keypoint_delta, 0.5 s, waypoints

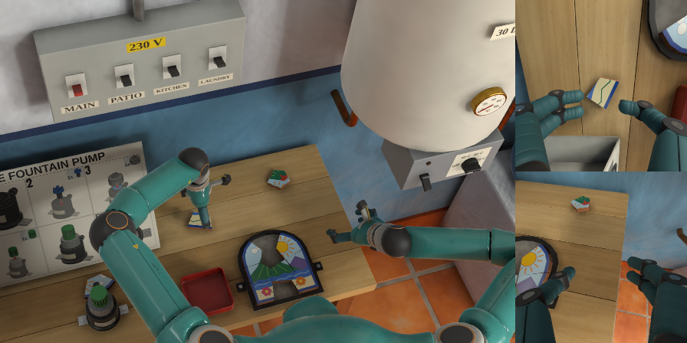R 354 1736 984, -33 74 59, 85 -3 52, 74, tips 0 -46 145, 12 45 146, -12 45 147. L -11 1748 1017, 10 99 5, 26 2 -96, 44, tips 0 31 129, 12 -30 131, -12 -30 130. Base. Camera 1811, 6 84 55, 100 -7 0

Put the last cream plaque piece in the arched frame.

R500500500496499498504499503t500500500i500500500m500500500 L510524505457500482505502495t500500500i500500499m500500500 B500500500
